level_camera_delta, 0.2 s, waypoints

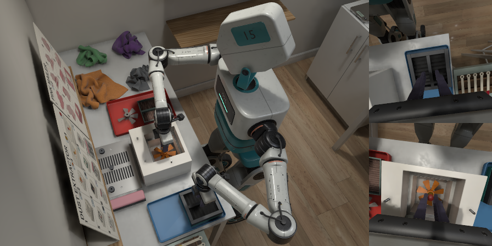R -55 1302 719, 0 100 0, 35 0 -94, 19. L 110 1300 466, 0 100 0, 37 0 -93, 32. Base. Camera 1386, 3 84 55, 100 -3 0

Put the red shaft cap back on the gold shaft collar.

R499503500500500500481 L500500500 B500500500
